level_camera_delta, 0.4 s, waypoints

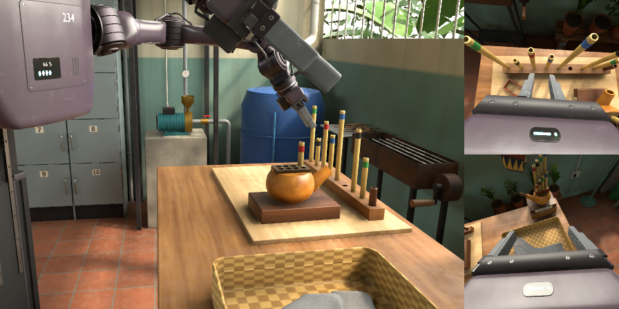R 85 30 445, 76 65 -6, -8 -1 -100, 110. L 232 235 1261, 57 82 7, 13 0 -99, 30. Base. Camera 431, 0 26 97, 100 -1 0

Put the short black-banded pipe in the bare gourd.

R501500500500500500500 L543527582501491500500 B500500500
